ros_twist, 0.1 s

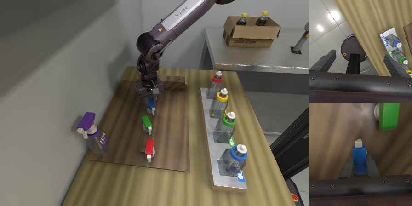R 369 -644 55, 0 0 -100, 90 -43 0, 24. L 441 -51 385, 0 0 -100, 0 -100 0, 110. Base. Camera 723 -284 562, -52 -49 -70, -67 74 -2

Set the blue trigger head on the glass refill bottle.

right_twist: {linear: {x: 0.012, y: 0.041, z: 0.115}, angular: {x: -0.02, y: -0.01, z: -0.04}}
right_gripper: {position: 0.000}
left_twist: {linear: {x: 0.000, y: 0.000, z: 0.000}, angular: {x: 0.00, y: 0.00, z: 0.00}}
left_gripper: {position: 0.110}
cmd_vel: {linear: {x: 0.000, y: 0.000}, angular: {z: 0.00}}
